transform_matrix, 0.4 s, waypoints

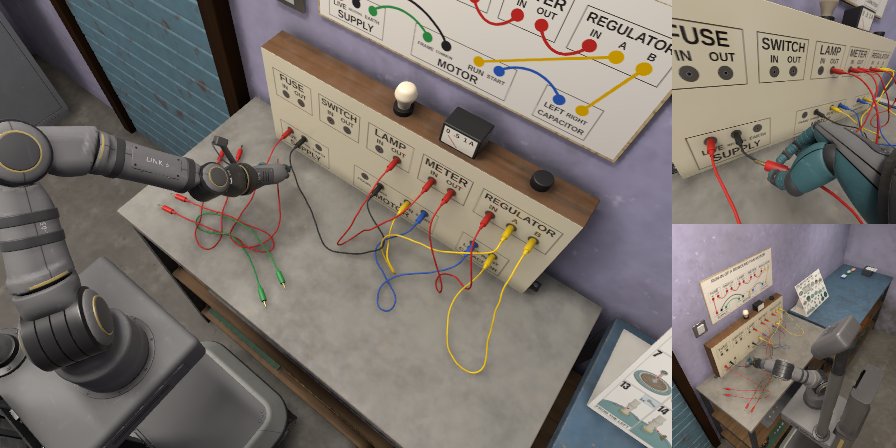R 558 55 899, 51 40 -76, 62 -79 0, 2, tips 13 29 103, 13 51 104, 5 37 53. Base. Camera 144 -451 1739, 39 32 -86, 62 -78 0
matrix: 0.596 0.617 0.514 0.558 0.468 -0.787 0.402 0.055 0.653 0.001 -0.758 0.899; gripper: 0.002; thumb: 0.013 0.029 0.103; index: 0.013 0.051 0.104; middle: 0.005 0.037 0.053
base: 0.000 0.000 0.000

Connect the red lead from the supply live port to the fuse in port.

matrix: 0.780 0.165 0.603 0.586 0.128 -0.986 0.104 0.110 0.612 -0.004 -0.791 0.987; gripper: 0.000; thumb: 0.014 0.040 0.100; index: 0.015 0.040 0.100
base: 0.000 0.001 0.000
